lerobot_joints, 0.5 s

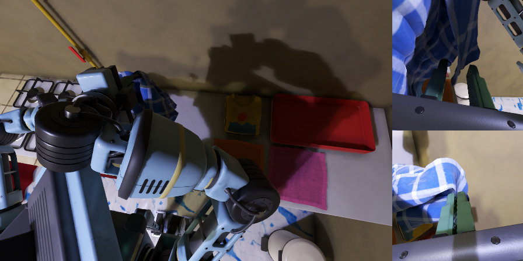R joints 154 31 -64 101 80 -100 -31, 493 -120 575, 81 14 -57, 57 10 82, 2. L joints 142 23 -115 102 42 36 61, 441 -114 355, -23 -97 -4, -97 23 0, 28. Torso joints 384. Base. Camera 280 -347 898, 33 16 -93, 16 -98 -11
{"right_j1.pos": 153.8, "right_j2.pos": 31.3, "right_j3.pos": -64.3, "right_j4.pos": 101.1, "right_j5.pos": 79.7, "right_j6.pos": -100.3, "right_j7.pos": -31.1, "right_grip.pos": 2, "left_j1.pos": 142.3, "left_j2.pos": 23.1, "left_j3.pos": -114.9, "left_j4.pos": 101.7, "left_j5.pos": 42.1, "left_j6.pos": 35.5, "left_j7.pos": 61.2, "left_grip.pos": 26, "t1.pos": 383.7, "forward.pos": 0.0, "left.pos": 0.0, "turn_left.pos": 0.0}

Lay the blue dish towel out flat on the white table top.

{"right_j1.pos": 153.8, "right_j2.pos": 31.3, "right_j3.pos": -64.3, "right_j4.pos": 101.1, "right_j5.pos": 79.7, "right_j6.pos": -100.3, "right_j7.pos": -31.2, "right_grip.pos": 3, "left_j1.pos": 142.4, "left_j2.pos": 23.1, "left_j3.pos": -114.9, "left_j4.pos": 101.7, "left_j5.pos": 42.1, "left_j6.pos": 35.5, "left_j7.pos": 61.3, "left_grip.pos": 14, "t1.pos": 383.7, "forward.pos": 0.0, "left.pos": -0.2, "turn_left.pos": 0.0}
